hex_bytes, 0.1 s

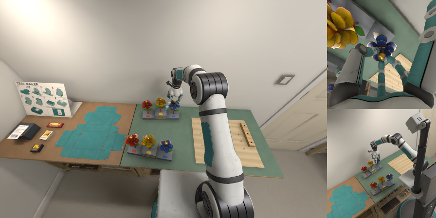R 90 701 670, 0 100 -1, 94 0 -33, 29, tips 0 -22 146, 112 -36 129, 13 18 147, -13 18 147, -111 -37 130. Base. Camera 894, 0 76 64, 100 0 0

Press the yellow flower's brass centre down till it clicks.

800800800800800800D18800800800800800800800800800800800800800800800800800800
